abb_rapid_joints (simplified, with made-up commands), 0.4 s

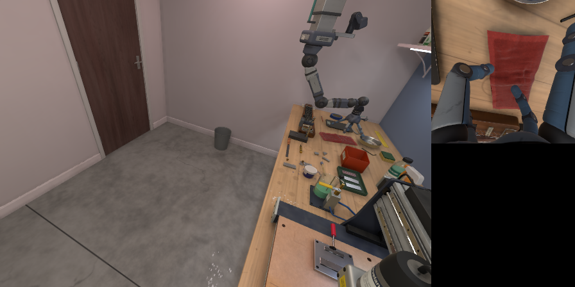R joints 22 28 84 0 -112 120, 420 -168 876, 1 -1 -100, -79 -62 0, 50, tips 0 -33 147, 114 0 129, 0 33 146, -114 0 129. Torso joints 492. Base. Camera -706 -1451 1503, 5 83 -56, 100 1 10
MoveAbsJ [21.8,28.2,84.3,-0.3,-112.1,120.2], v10, fine, tool0;
g_MoveTo 49.7;
Set_thumb [0.0,-32.8,146.5];
Set_index [114.3,0.0,129.4];
Set_middle [0.4,32.8,146.4];
Set_ring [-114.4,0.0,129.2];
Set_torso [492.2];
Set_base [0.0,0.0,0.0];

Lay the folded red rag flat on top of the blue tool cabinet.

MoveAbsJ [24.2,20.2,96.6,0.2,-112.5,87.6], v150, fine, tool0;
g_MoveTo 49.9;
Set_thumb [0.0,-32.6,146.8];
Set_index [114.4,0.0,129.3];
Set_middle [0.4,33.0,146.3];
Set_ring [-115.2,0.0,128.7];
Set_base [0.0,0.2,0.0];
